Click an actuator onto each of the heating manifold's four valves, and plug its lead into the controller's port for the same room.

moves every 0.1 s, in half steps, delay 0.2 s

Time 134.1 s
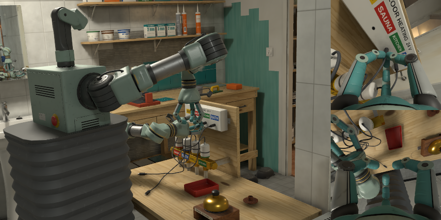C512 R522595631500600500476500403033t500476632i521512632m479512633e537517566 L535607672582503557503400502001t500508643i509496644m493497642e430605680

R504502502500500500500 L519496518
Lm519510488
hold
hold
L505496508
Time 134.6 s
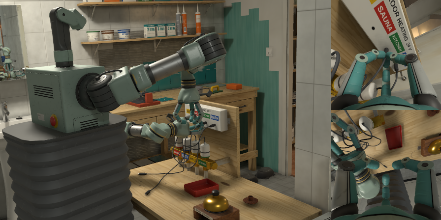C512 R522595631500600500476500403033t500476632i521512632m479512633e537517566 L535607672582503556503400502001t500508643i509496644m493497642e430605680

L494496499
L492496497
hold
hold
hold
L496496500
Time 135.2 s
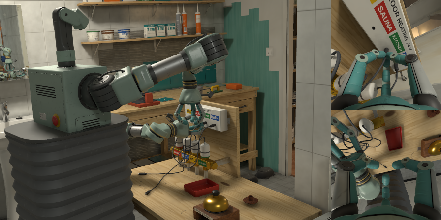C512 R523595632500600500476500403033t500476632i521512632m479512633e537517566 L535607672582503557503400502001t500508643i509496644m493498642e430606680

R496496500
hold
hold
L494498498
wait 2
L498498500
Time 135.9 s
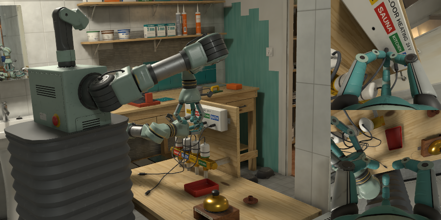C512 R522595631500600500476500403033t500476632i521512632m479512633e537517565 L535607672582503557502400502000t500508643i509496644m493498643e430606680

L500498502
L502498502t500492496i486507491m512505492
Lt500503501i498500499m499498500
Lt500511503i508494503m490493504
Lt500512503i509493503m489492504
Lt500510503i509493503m490493504
